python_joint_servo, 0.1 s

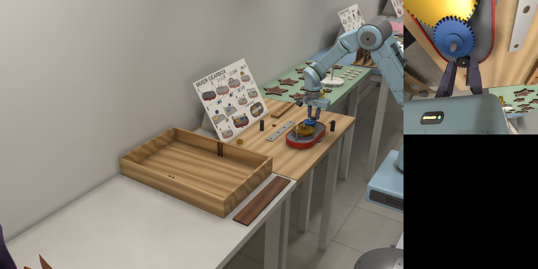R joints -13 29 -22 111 3 50 59, 523 -29 932, 0 0 -100, 100 -1 0, 27. Torso joints 489. Base. Camera -121 1568 1702, 56 -70 -46, -79 -61 -4
arm.servo_j([-0.233, 0.508, -0.392, 1.940, 0.048, 0.873, 1.027])
arm.gripper.move(0.027)
torso.move(0.489)
base.move(0.000, 0.000, 0.000)

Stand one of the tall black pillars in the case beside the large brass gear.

arm.servo_j([-0.241, 0.458, -0.412, 1.931, 0.000, 0.938, 1.021])
